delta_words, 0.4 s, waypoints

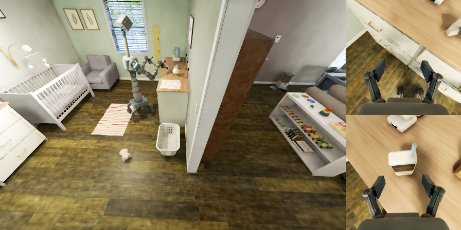R -127 1018 2442, 49 70 52, 71 2 -70, 88. L -377 992 2567, 59 71 39, 56 -1 -83, 85. Base. Camera 1233, 1 69 72, 100 -1 0

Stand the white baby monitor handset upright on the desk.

R right 37 down 6 away 38 tipaway 0 L right 0 B500500500
